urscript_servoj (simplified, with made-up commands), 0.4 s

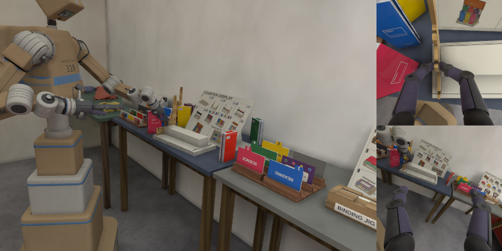R joints -37 21 50 139 -58 11 116, 304 -308 262, 81 55 -19, 58 -74 35, 126, tips 0 -74 146, 0 74 147. L joints 43 1 -61 62 29 -86 150, 545 187 77, 48 40 -78, 61 -79 -3, 0, tips 0 5 144, 0 -10 146. Torso joints 561. Base. Camera 458 -1351 506, 14 95 -28, 99 -13 5
right: servoj([-0.6412, 0.3579, 0.8640, 2.4286, -1.0208, 0.1833, 2.0207])
right: rq_move(0)
right: set_thumb([0.000, -0.074, 0.146])
right: set_index([0.000, 0.074, 0.147])
left: servoj([0.7566, 0.0261, -1.0596, 1.0891, 0.5021, -1.5097, 2.6142])
left: rq_move(255)
left: set_thumb([0.000, 0.005, 0.144])
left: set_index([0.000, -0.010, 0.146])
set_torso([0.561])
set_base([0.000, 0.000, 0.0000])

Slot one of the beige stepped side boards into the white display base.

right: servoj([-0.6398, 0.3595, 0.8644, 2.4328, -1.0206, 0.1803, 2.0262])
left: servoj([0.7413, 0.0219, -1.0489, 1.0680, 0.4941, -1.4874, 2.6158])
left: set_thumb([0.000, -0.026, 0.123])
left: set_index([0.000, 0.035, 0.112])
set_base([0.000, 0.000, -0.0001])
